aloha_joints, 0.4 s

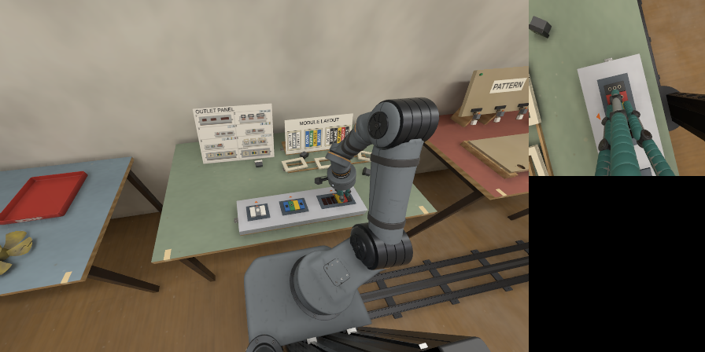R joints 72 -70 25 133 -57 35 93, 381 -270 81, 0 -38 -93, -87 -46 18, 26. Torso joints 754. Base. Camera 12 158 762, 62 -11 -78, -17 -99 0
[1.262, -1.225, 0.443, 2.314, -0.997, 0.610, 1.626, 0.20, 0.754, 0.000, 0.000, 0.000]

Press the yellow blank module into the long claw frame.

[1.218, -1.175, 0.346, 2.322, -0.924, 0.690, 1.484, 0.20, 0.753, 0.000, 0.000, 0.000]
